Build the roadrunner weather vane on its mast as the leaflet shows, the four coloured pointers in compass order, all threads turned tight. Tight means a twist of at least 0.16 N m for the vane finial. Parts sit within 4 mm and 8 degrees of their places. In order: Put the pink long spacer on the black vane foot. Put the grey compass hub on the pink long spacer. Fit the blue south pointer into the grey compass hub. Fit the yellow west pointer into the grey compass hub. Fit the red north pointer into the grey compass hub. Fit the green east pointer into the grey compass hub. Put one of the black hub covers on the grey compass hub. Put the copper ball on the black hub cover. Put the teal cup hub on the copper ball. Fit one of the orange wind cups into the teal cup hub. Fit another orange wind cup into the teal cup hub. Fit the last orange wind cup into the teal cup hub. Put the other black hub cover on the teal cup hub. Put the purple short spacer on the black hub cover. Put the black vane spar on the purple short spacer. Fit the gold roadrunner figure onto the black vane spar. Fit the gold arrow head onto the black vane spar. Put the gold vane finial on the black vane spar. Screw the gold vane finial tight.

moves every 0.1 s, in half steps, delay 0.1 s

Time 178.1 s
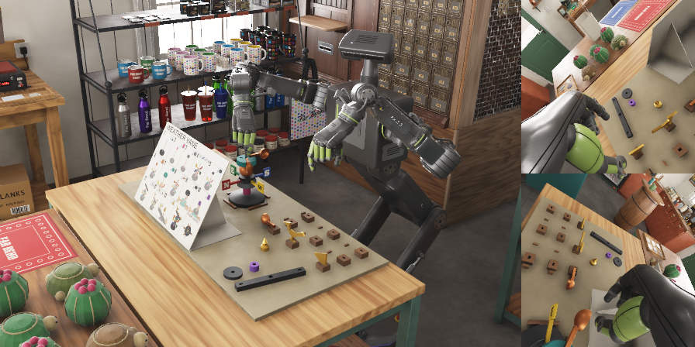C525 R486689704495600499519500402012t515528624i515567626m506544574r490540566l479539559e482655802 L541672636500600500592500540039t515491624i515416626m506456574r490460566l479461560e623670640

hold
R503500501i500498500
R510504492500508500500t500505499i501494499m500500499r500500499
R517514481501518497500t500502500i500497500m500500501r499500500
R530526463500532496500t500504499i500495499m500499500
R540540448500544496500t500499500i500501500m500500501r500500501
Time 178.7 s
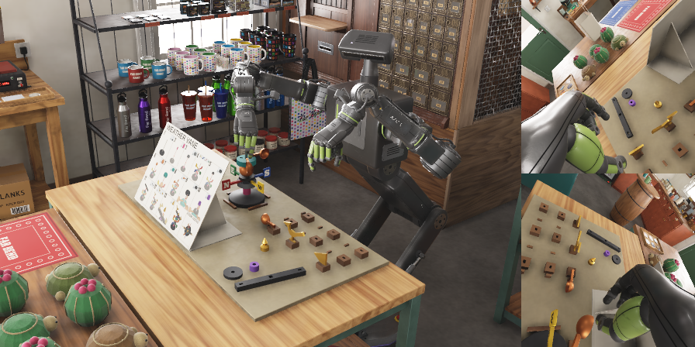C525 R489691701496600500510500400008t515530624i515563625m506544574r490540566l479539559e482654801 L541672636500600500592500540039t515491624i515416626m506456574r490460566l479461560e623670640

R540546448500544496500e517480447
R535544456498538496500e517484452
R523534471496526497500e512492464
R515526485499516498500
R506512494499508498500
